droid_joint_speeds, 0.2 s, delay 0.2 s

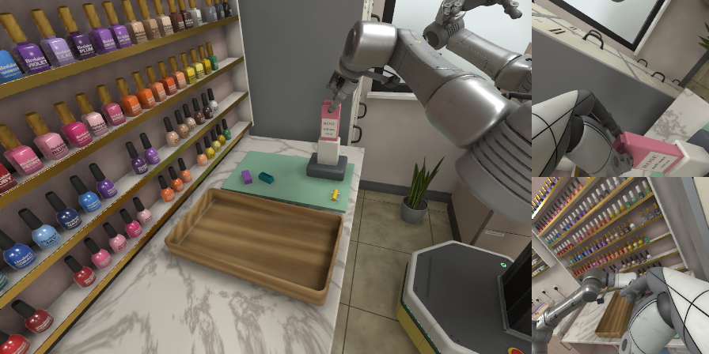R joints 93 56 -16 123 -86 74 -63, 332 14 437, -17 90 -40, 98 18 -1, 104, tips 9 -10 133, 25 112 135, 7 113 135, -11 113 131. L joints 101 80 -71 119 107 -48 -21, 617 167 244, 44 -3 -90, -18 98 -12, 8, tips 16 -34 134, 17 -67 135, 7 -49 68, -11 -47 60. Torso joints 503. Base. Camera 411 856 534, 44 -67 -60, -86 -50 -9

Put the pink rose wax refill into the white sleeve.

[0.01, 0.00, 0.00, -0.02, 0.01, 0.01, -0.01, 0.00, 0.000, 0.000, 0.000, 0.000, 0.000, 0.000, 0.000, 0.000, 0.000, 0.000, 0.000, 0.000, 0.00, 0.03, -0.18, 0.10, -0.11, 0.17, 0.03, 1.00, 0.000, 0.000, 0.000, 0.000, 0.000, 0.000, 0.000, 0.000, 0.000, 0.000, 0.000, 0.000, -0.007, 0.000, 0.000, 0.00]
